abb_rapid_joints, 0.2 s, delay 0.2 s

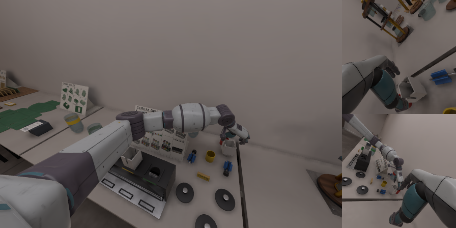R joints 126 91 -97 111 -51 57 130, 578 -421 364, 13 22 -97, 49 83 26, 60, tips 21 3 153, 21 112 154, 8 55 93. L joints 93 21 -79 86 64 -51 -21, 810 -123 146, 34 7 -94, -20 98 0, 85, tips 21 -5 153, 30 -110 155, 6 -110 155. Torso joints 480. Base. Camera 197 35 682, 76 33 -56, 39 -92 0
T_ROB_R: MoveAbsJ [125.8,91.3,-97.2,110.7,-51.0,57.4,130.2], vmax, fine, tool0;
T_ROB_R: g_MoveTo 59.7;
T_ROB_R: Set_thumb [21.3,3.5,153.3];
T_ROB_R: Set_index [21.0,112.4,154.4];
T_ROB_R: Set_middle [8.4,54.7,92.5];
T_ROB_L: MoveAbsJ [92.9,21.4,-78.5,85.7,63.7,-51.2,-20.6], vmax, fine, tool0;
T_ROB_L: g_MoveTo 84.9;
T_ROB_L: Set_thumb [21.4,-5.0,153.3];
T_ROB_L: Set_index [30.3,-110.2,154.6];
T_ROB_L: Set_middle [6.1,-110.3,154.7];
Set_torso [480.1];
Set_base [0.0,0.0,0.0];

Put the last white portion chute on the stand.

T_ROB_R: g_MoveTo 60.0;
T_ROB_R: Set_thumb [21.4,3.8,153.3];
T_ROB_R: Set_index [21.1,113.2,154.4];
T_ROB_R: Set_middle [8.4,54.9,92.0];
T_ROB_L: MoveAbsJ [90.5,21.1,-79.0,84.0,62.3,-49.0,-21.8], vmax, fine, tool0;
T_ROB_L: g_MoveTo 85.1;
T_ROB_L: Set_thumb [21.5,-5.0,153.3];
T_ROB_L: Set_index [30.3,-110.0,154.7];
T_ROB_L: Set_middle [6.1,-110.5,154.7];
Set_base [-0.1,0.0,0.0];
